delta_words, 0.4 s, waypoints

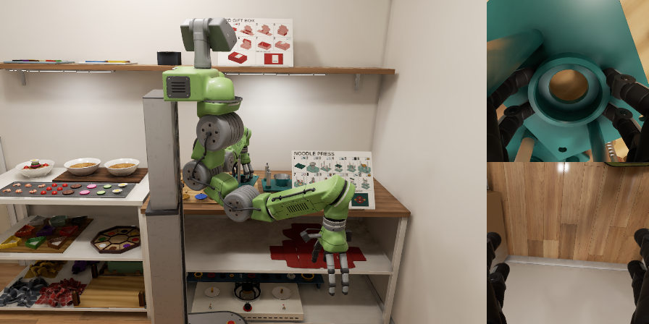R 254 595 831, 0 100 0, -12 0 99, 126, tips 18 -74 147, 18 74 147, -18 74 147, -18 -74 147. L 1 649 1759, 0 100 0, -70 0 72, 63, tips 20 40 146, 18 -39 146, -18 -39 146, -18 41 147. Base. Camera 1522, 0 30 95, 100 -1 0

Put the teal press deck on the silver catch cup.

R right 0 tipaway 0 L right 42 up 77 away 31 cw 14 close 15t499459485i500558472m500558472r500441473 B500500500
